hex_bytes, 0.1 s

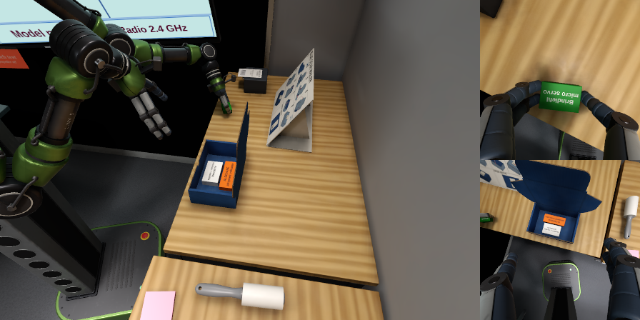R -195 418 549, 42 91 7, 18 0 -98, 126, tips 0 -75 146, 12 74 147, -12 74 147. L -58 729 1007, 29 96 7, 25 0 -97, 55, tips 0 37 145, 12 -34 146, -12 -35 146. Base. Camera 750, 0 73 68, 100 0 0

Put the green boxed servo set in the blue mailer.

800800800800800800000800800800800800800800800800833819748800800800AE7800800800800800800800800800800800800
